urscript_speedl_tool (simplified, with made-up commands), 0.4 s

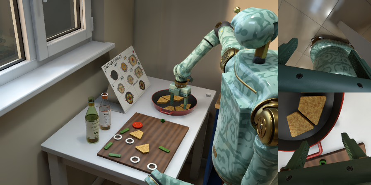R 252 820 1447, 0 100 1, 83 0 -55, 70. L 93 953 764, 0 100 0, 4 0 100, 110. Base. Camera 1662, 2 46 89, 100 -4 0

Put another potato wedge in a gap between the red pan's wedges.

right: speedl(in_tool([-0.238, 0.018, -0.014, 0.01, 0.00, 0.37]), a=5)
right: rq_move(92)
left: speedl(in_tool([0.000, 0.000, 0.000, 0.00, 0.00, 0.00]), a=5)
left: rq_move(0)
set_base([0.000, 0.000, 0.000])
